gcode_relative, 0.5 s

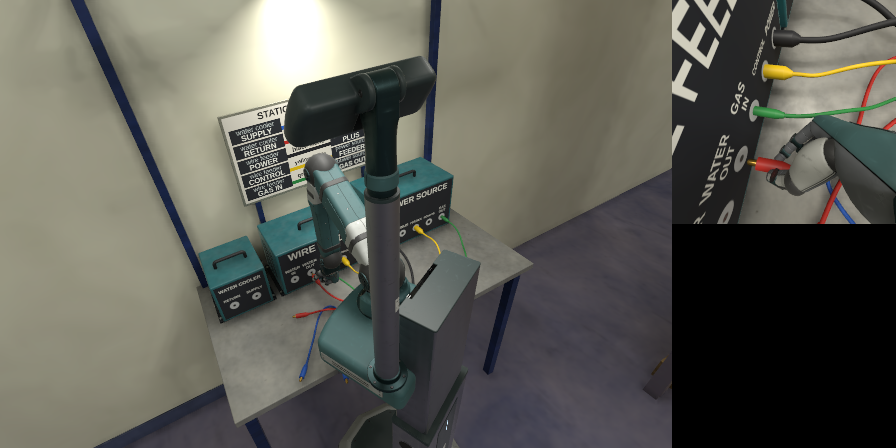R 475 -159 926, 75 24 -61, -39 -58 -71, 5, tips 17 33 124, 19 60 126, 7 45 63. Base. Camera -307 553 1977, 54 -60 -59, -78 -61 -10

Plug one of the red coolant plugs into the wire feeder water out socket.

G91 G1 X0.0 Y0.0 Z0.0 A0.0 B0.0 C0.0 S0.0
M100 (thumb) -1.0 -10.4 5.8
M100 (index) -2.9 9.8 5.8
M100 (middle) 0.0 0.0 -1.4
